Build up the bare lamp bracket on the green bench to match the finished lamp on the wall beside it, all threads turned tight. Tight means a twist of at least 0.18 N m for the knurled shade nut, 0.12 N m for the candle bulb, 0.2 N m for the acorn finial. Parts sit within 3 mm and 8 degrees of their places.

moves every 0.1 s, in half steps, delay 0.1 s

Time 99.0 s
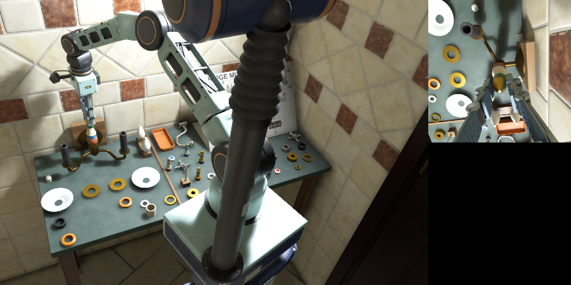C541 R413709508500600499464501593024e478601462

R500500500500614500500
R500500500500612500500
R500500500500612500500
R500500500499614497500
R500500500498612499500
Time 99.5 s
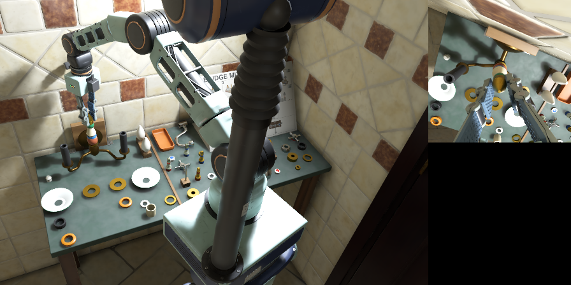C541 R413709508500600499564501577024e472600457

R500500500500612500500
R500500500500614500500
R500500500500612500500
R500500500501612498500
R500500500501614498500
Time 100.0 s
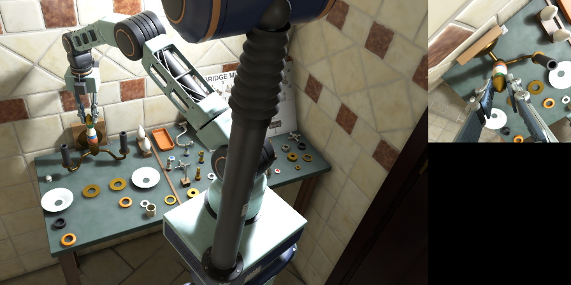C541 R413709508500600499599500483024e467601451

R502500501501614498500
R502500501498612499500
R502500501498612499500
R502500501499608497500
R502500501501592498500
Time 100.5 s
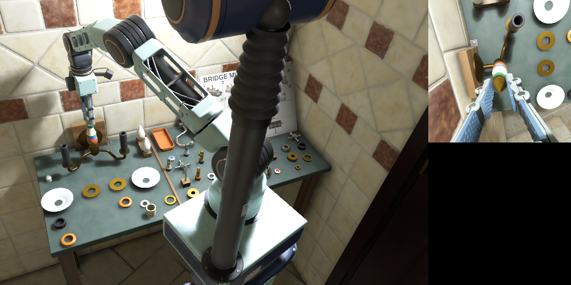C541 R413709508499600499534499406024e463602446

R502500501501574498500
R502500501500542500500
hold
hold
R502500501500502500510
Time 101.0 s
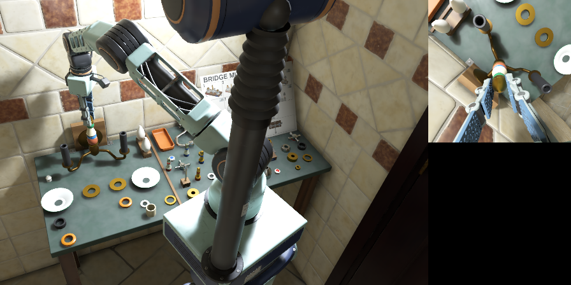C541 R413709508500600499490499400024e461603444

R502500501500500500508
R500500500500478500500
R499500497500450500500
R498500499500424500500
R500500500500408500500
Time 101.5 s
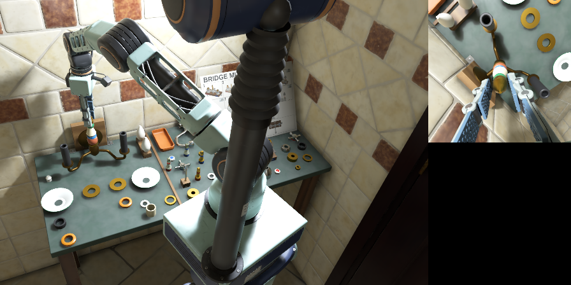C541 R413709508500600499515499401032e462602446

R500500500500402500500
R500500500500400500500
R500500500500398500500
R500500500500398500500
R498500499500398500500
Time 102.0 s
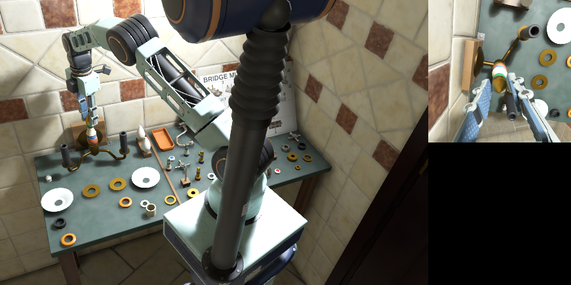C541 R413709508500600499588499453032e467601451

R500500500500400500500
R500500500500400500500
R500500500499402502500
R500500500499416502500
R500500500500434500481
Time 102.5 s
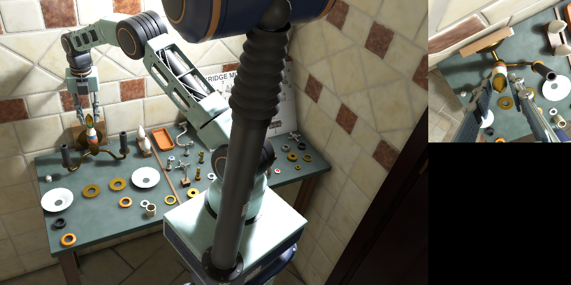C541 R413709508500600499591500542032e471600455

R500500500500460500500
hold
R500500500500522500500
R500500500500556500500
R500500500500584500500
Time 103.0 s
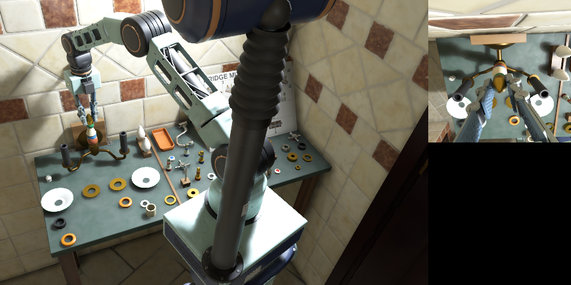C541 R413709508500600499585500553024e471600455

R500500500500602500500
R500500500500610500500
R500500500500610500500
R500500500500602500500
R500500500500586500500
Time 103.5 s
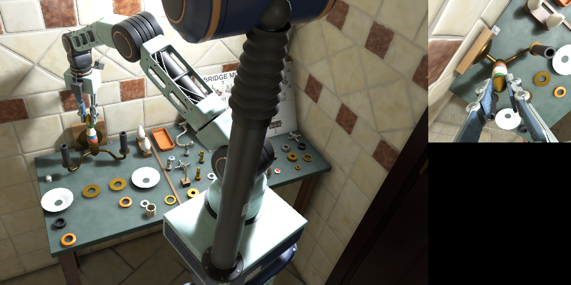C541 R413709508500600499592500461024e466601450

R500500500500574500500
R500500500500564500500
R500500500498554499500
R500500500498542499500
R500500500501524498500
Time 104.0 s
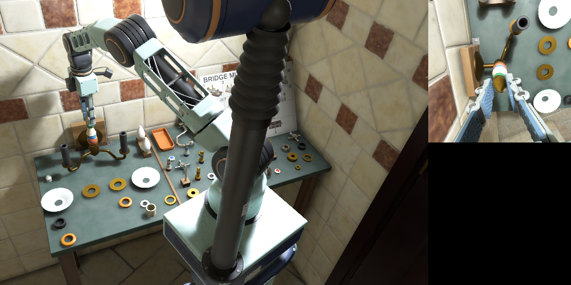C541 R413709508500600499553499415024e464602447

R500500500501508498500
R500500500500502500500
hold
R500500500500502500500
R500500500500510500500
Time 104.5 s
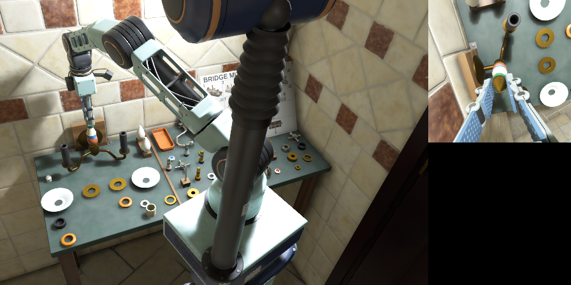C541 R413709508500600499546500411024e463602447

R500500500500520500500
R500500500500524500500
R502500501500526500500
R502500501500518500500
R500500500
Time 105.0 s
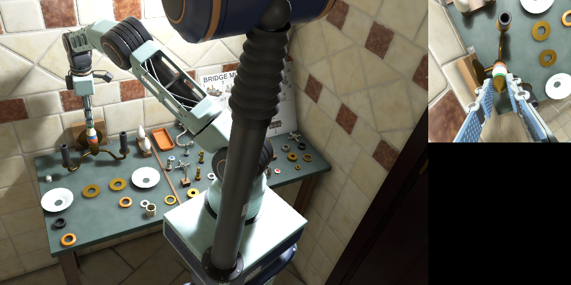C541 R413709508500600499530499405024e463602446

hold
hold
R500500500500502500510
hold
hold
hold
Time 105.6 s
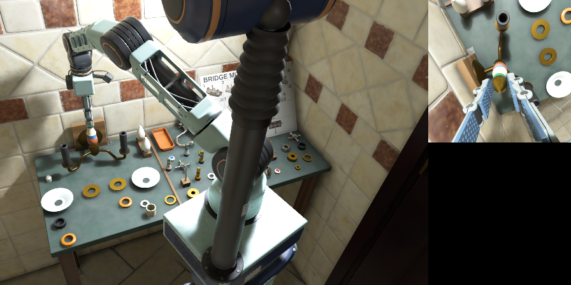C541 R413709508500600499529499404034e463602446

R500490500
R500474500
R500454496500498500500
R502438488500496500500
R504444472500476500500
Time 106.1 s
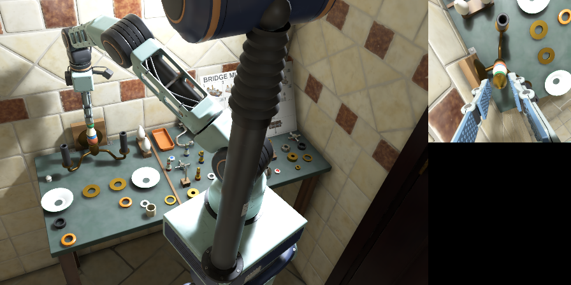C541 R413702508500600500530500405034e464597444

R507464451500442500500
R510492434500418500533
R509512427501406498500
R509526424499402497500
R510532423498402499500
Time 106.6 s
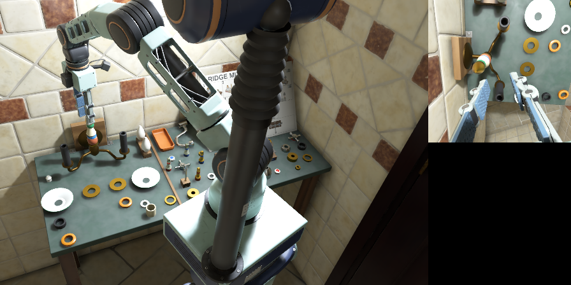C541 R415698492500600500581500442052e470585437

R511540424500402500500
R512548426500404500500
R509568427498412499500
R510590439498428499500
R507608456500452500500
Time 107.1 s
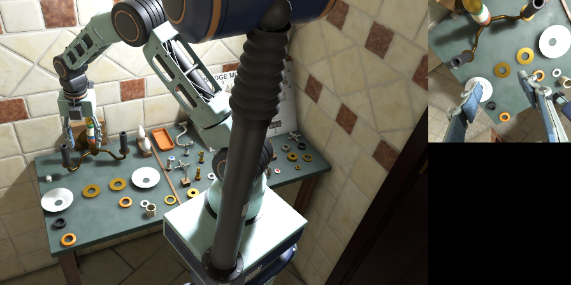C541 R418712472500600500597500524067e471584436

R503612479500478500500
R500602496
R500586500
R500562500
R500542500
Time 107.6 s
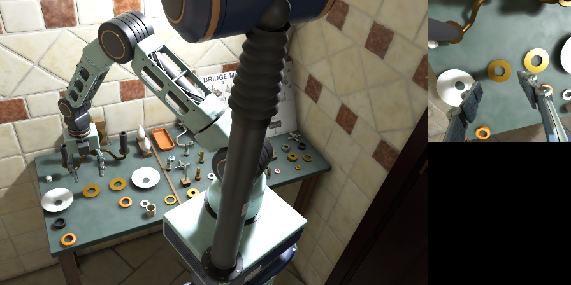C541 R419739468501600499592499539067e462599441

R500526500
hold
R500502500
hold
hold
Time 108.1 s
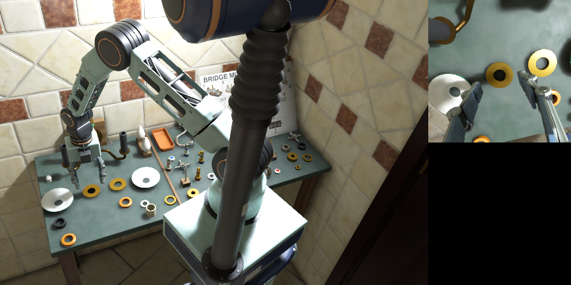C541 R419744468500600500592500539067e461601442

R500512500
R500526500
R500538500
R500540500
R500534500
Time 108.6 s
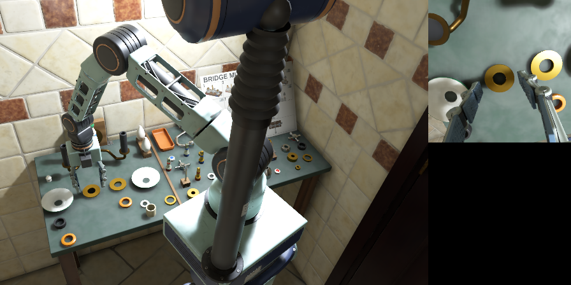C541 R419751468501600500592500539067e459606443

R500524500500500500484
R500512500
R500506500
hold
hold
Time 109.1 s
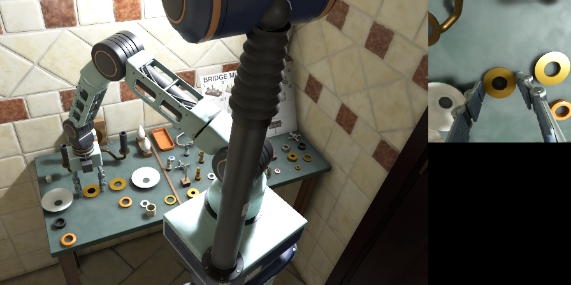C541 R419754468501600500592499539056e458609444

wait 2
R500484500
R500462500
R500434500e525448496
R500412500e533436491
R494392506e537428484
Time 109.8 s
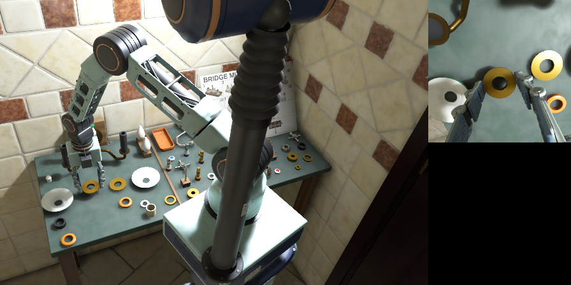C541 R419744468500600500592500539056e462599443

R487386511e536434481
R466396527e525460489
R446414543498498499500e509492500
R432440555498496499500
R427460560500496500500
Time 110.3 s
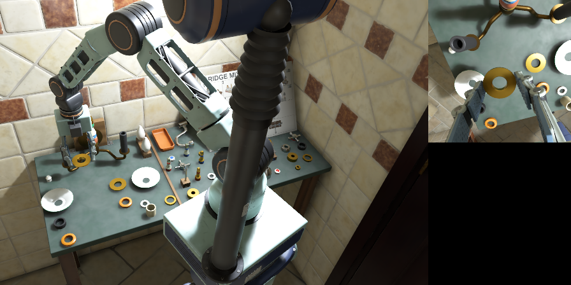C541 R410717475501600499592500540056e467592441

R434482552502496501500
R446494543
R466508527
R482516515
R493512505
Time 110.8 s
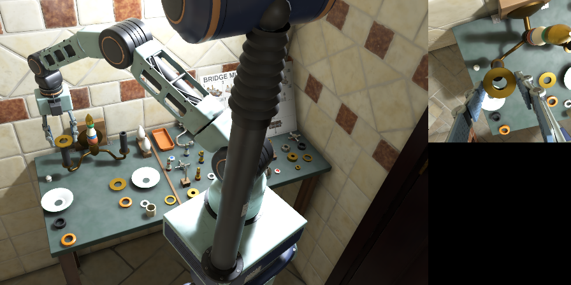C541 R396715486501600499591500542056e462604446

hold
hold
R500510500
R500520500
R500530500
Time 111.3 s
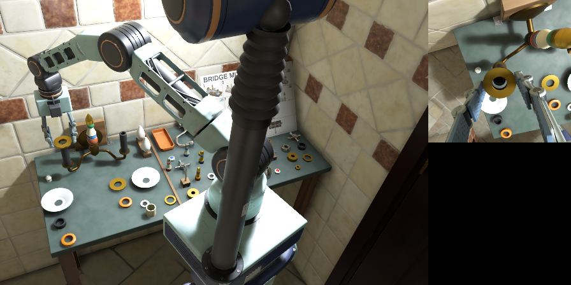C541 R396717486500600500591500542056e461605446

R500536500
R501552498
R498562499
R500566500
R500560500
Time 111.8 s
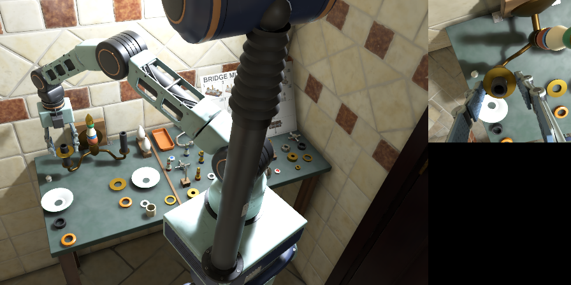C541 R396730486500600500591500542056e458614448

R500546500
R500528500
R500514500
hold
hold
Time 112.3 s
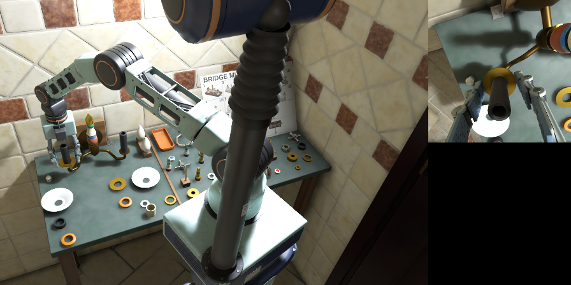C541 R396739486500600500591500542056e457619448

hold
R501500498500500500510
R501500498500500500509
hold
hold
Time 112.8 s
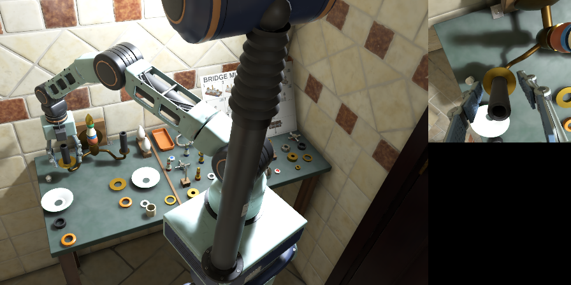C541 R396739486500600500591500542066e457618448

R500492500
R501478498
R504470484
R511476460
R516490431498500499487
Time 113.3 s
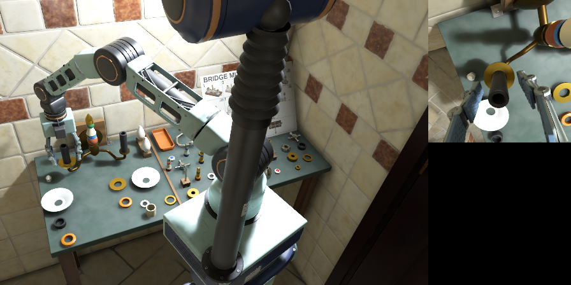C541 R397735482500600500591500542066e458612446

R525502404
R530512388
R532518380
R531520377
R532520380
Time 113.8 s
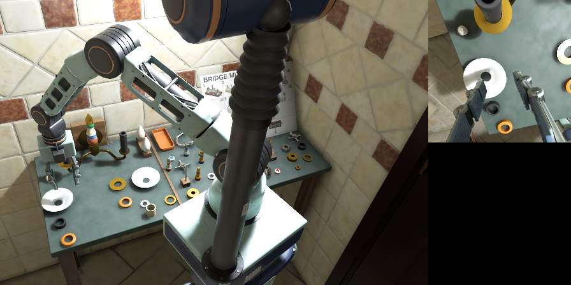C541 R404738453500600500591500542053e457600432

R532520384
R529518390
R524518401
R521514420
R516510440
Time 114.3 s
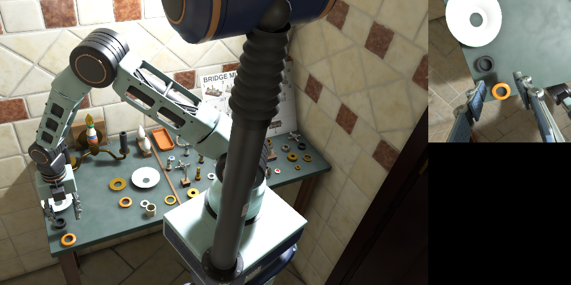C541 R412742425500600500591500542053e455596416

R510506458
R507504476
R503502490500500500500
hold
hold
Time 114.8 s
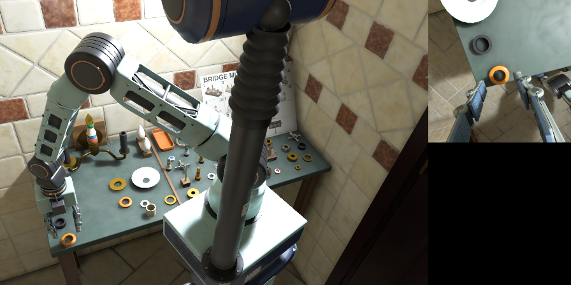C541 R414743419500600500591500542053e454595412

hold
R499514502
R500528500
R498538499
R498540499
R500536500
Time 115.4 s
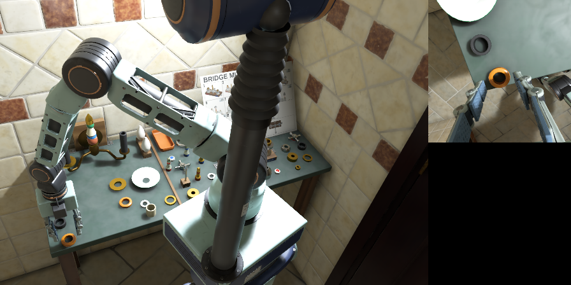C541 R413749419501600500591500542053e451601412

R500526500
R500512500
hold
hold
R500500500500500500485
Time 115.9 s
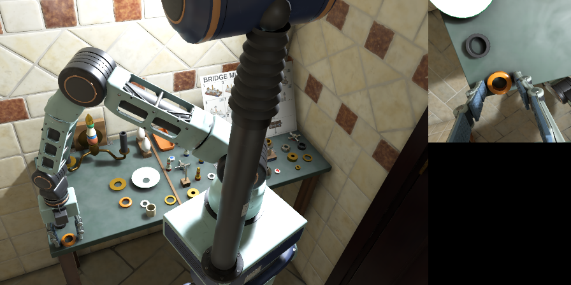C541 R414754419501600500591500542053e450604413

hold
hold
hold
hold
hold
R499484502
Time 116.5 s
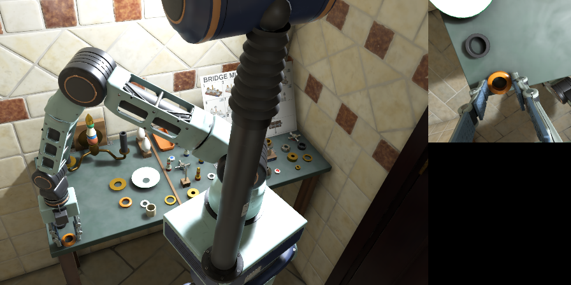C541 R414754419501600500591500542042e450604413

R496466507
R493450528
R487442555
R480438579
R475434596
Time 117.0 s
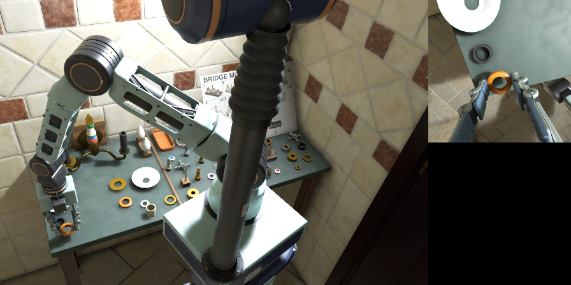C541 R411743427500600500591500542042e455596418

R473436604
R472438606
R472438606
R472438606
R474440602
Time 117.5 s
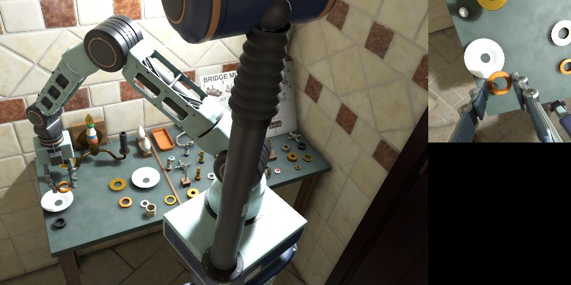C541 R404725455501600499591500542042e461593432

R473442604
R475450596
R479462585
R484484569
R486502552
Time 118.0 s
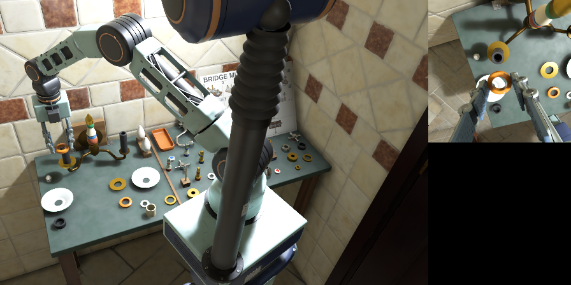C541 R397712481501600499591500542042e462599443

R491518532
R495522513
R499516502
R500506500
hold
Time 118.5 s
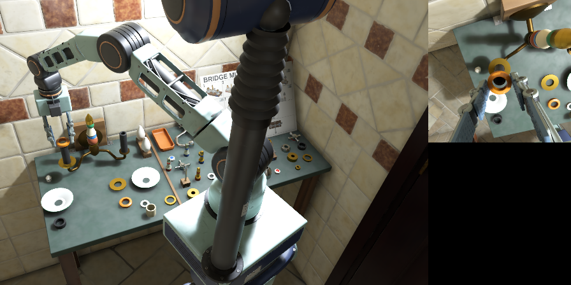C541 R396716486501600499591500542042e461604445

hold
R498508499
R498518499
R500526500
R500530500
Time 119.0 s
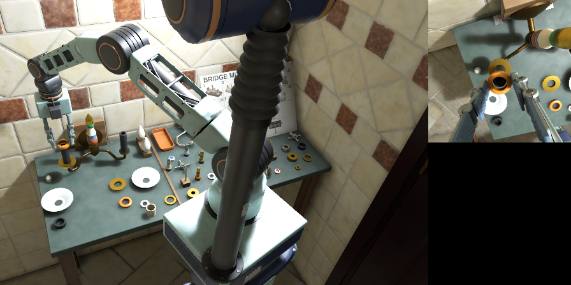C541 R395719486500600499591500542042e460606445

R501544498
R500556500
R500562500
R500556500
R500542500
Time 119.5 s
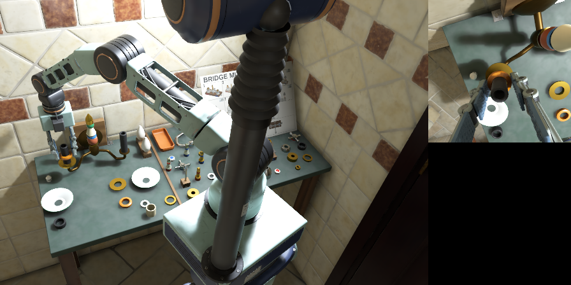C541 R396733486501600499591500542042e457615447

R500526500
R500512500
hold
hold
R500500500500500500510
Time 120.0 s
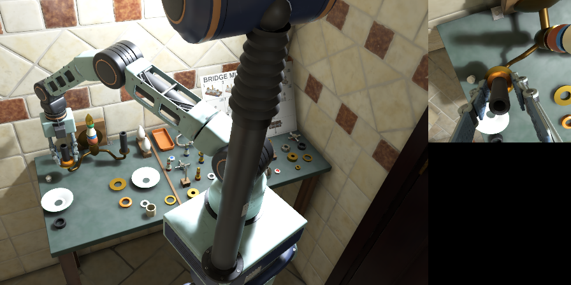C541 R396737486500600500591500542042e457617448

hold
hold
hold
R500496500
R500482500
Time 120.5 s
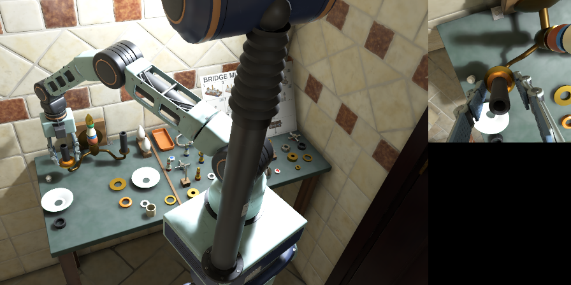C541 R396737486500600499591500542052e457617448

R500464500
R500438500
R504420498
R518420492
R535438483500500500489
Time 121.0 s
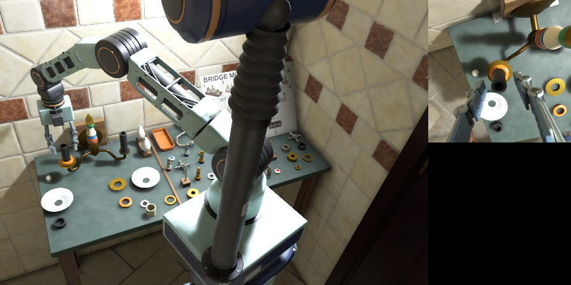C541 R397720485500600500591500542052e461605445

R560464472
R580490461
R598514453
R605530449
R606538448
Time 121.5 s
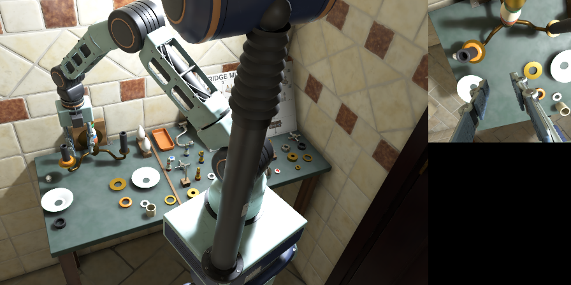C541 R419719475499600500591501542041e471586440

R607540446
R606538448
R609538447
R608538449
R608538449
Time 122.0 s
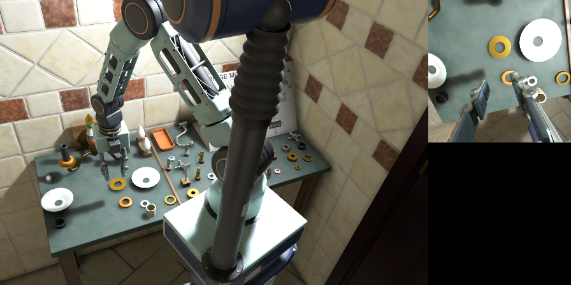C541 R448729461499600500591500542041e478579439

R598538453
R589538457
R574538464
R554534473
R534530485
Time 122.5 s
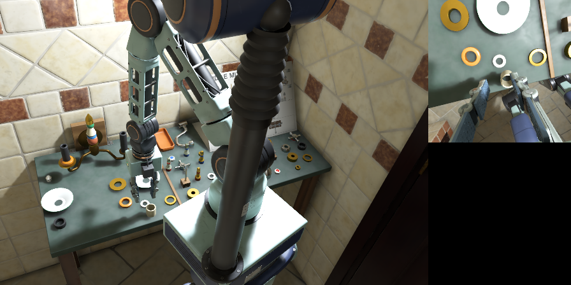C541 R470739450500600500591500542041e479582444

R517526491
hold
R501504498
hold
hold
R500512500
